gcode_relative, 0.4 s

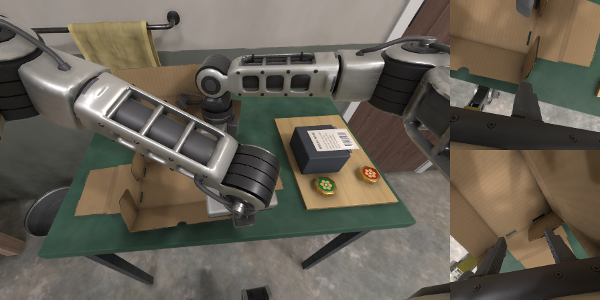R 438 -41 85, -5 0 -100, 94 -33 -5, 64. L 291 -57 82, 25 0 -97, 1 -100 0, 0. Base. Head -8 50. Camera 115 -11 485, 64 -9 -76, -14 -99 0

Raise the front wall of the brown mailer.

T1 G91 G1 X0.0 Y0.0 Z0.0 A0.0 B0.0 C0.0 S64.3
T2 G91 G1 X-35.1 Y10.7 Z-24.8 A0.0 B10.0 C0.0 S0.0
